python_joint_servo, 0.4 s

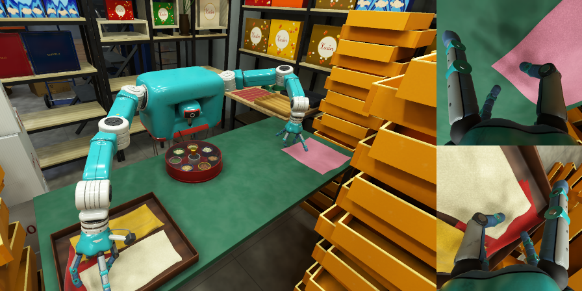R joints 83 50 -76 15 -92 68 -112, 657 -595 50, 27 -23 -94, 4 -97 25, 45, tips 0 -18 123, 84 0 118, 0 40 128, -83 0 119. L joints 87 75 -85 97 -81 78 128, 494 362 46, -1 0 -100, 1 100 0, 50, tips 0 32 123, 90 0 114, 0 -31 123, -96 0 108. Torso joints 316. Base. Camera 1097 -560 648, -68 52 -52, 59 81 4
right.servo_j([1.444, 0.875, -1.321, 0.255, -1.602, 1.192, -1.951])
right.gripper.move(0.045)
right.move_thumb(0.000, -0.018, 0.123)
right.move_index(0.084, 0.000, 0.118)
right.move_middle(0.000, 0.040, 0.128)
right.move_ring(-0.083, 0.000, 0.119)
left.servo_j([1.512, 1.304, -1.481, 1.685, -1.413, 1.365, 2.241])
left.gripper.move(0.050)
left.move_thumb(0.000, 0.032, 0.123)
left.move_index(0.090, 0.000, 0.114)
left.move_middle(0.000, -0.031, 0.123)
left.move_ring(-0.096, 0.000, 0.108)
torso.move(0.316)
base.move(0.000, 0.000, 0.000)

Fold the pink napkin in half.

right.servo_j([1.448, 0.862, -1.319, 0.227, -1.600, 1.193, -1.967])
right.gripper.move(0.063)
right.move_index(0.085, 0.000, 0.118)
right.move_middle(0.000, 0.059, 0.124)
right.move_ring(-0.085, 0.000, 0.117)
left.move_index(0.094, 0.000, 0.110)
left.move_middle(0.000, -0.032, 0.123)
left.move_ring(-0.096, 0.000, 0.109)
